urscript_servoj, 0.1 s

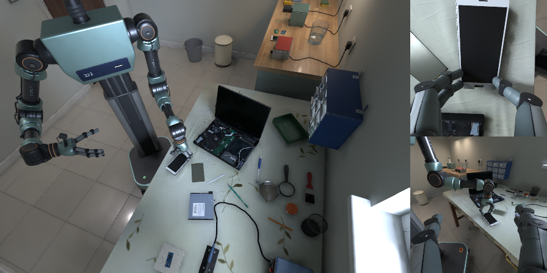R joints -7 35 113 108 -83 11, 368 -144 1083, -4 96 -28, 100 6 5, 126, tips 0 -75 146, 12 74 147, -12 74 147. L joints 0 -4 88 -4 -88 29, 418 210 781, 1 0 -100, -88 -48 -1, 52, tips 0 34 145, 12 -35 147, -12 -35 147. Torso joints 825. Camera 1062 112 1804, -56 21 -80, 42 91 -5
servoj([-0.1274, 0.6185, 1.9711, 1.8799, -1.4476, 0.1935]) # right
rq_move(0) # right
set_thumb([0.000, -0.075, 0.146]) # right
set_index([0.012, 0.074, 0.147]) # right
set_middle([-0.012, 0.074, 0.147]) # right
servoj([0.0010, -0.0744, 1.5423, -0.0742, -1.5329, 0.4978]) # left
rq_move(150) # left
set_thumb([0.000, 0.034, 0.145]) # left
set_index([0.012, -0.035, 0.147]) # left
set_middle([-0.012, -0.035, 0.147]) # left
set_torso([0.825])

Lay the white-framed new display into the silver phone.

servoj([0.0039, -0.0754, 1.5367, -0.0749, -1.5302, 0.4987]) # left
rq_move(180) # left
set_thumb([0.000, 0.025, 0.144]) # left
set_index([0.012, -0.028, 0.146]) # left
set_middle([-0.012, -0.028, 0.146]) # left
